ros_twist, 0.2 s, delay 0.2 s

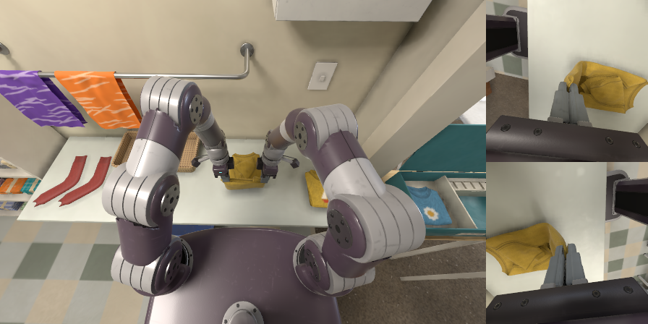R 385 -86 168, -11 10 -99, -99 1 11, 7. L 387 70 170, -10 -10 -99, 100 -1 -9, 5. Base. Head 0 57. Camera 11 0 879, 54 0 -84, 0 -100 0

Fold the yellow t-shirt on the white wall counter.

right_twist: {linear: {x: 0.119, y: 0.001, z: -0.018}, angular: {x: -0.04, y: 0.00, z: 0.00}}
right_gripper: {position: 0.006}
left_twist: {linear: {x: 0.116, y: -0.010, z: -0.018}, angular: {x: 0.00, y: 0.00, z: 0.00}}
left_gripper: {position: 0.000}
cmd_vel: {linear: {x: 0.000, y: 0.000}, angular: {z: 0.00}}
head: {pan: 0.00, tilt: 0.00}
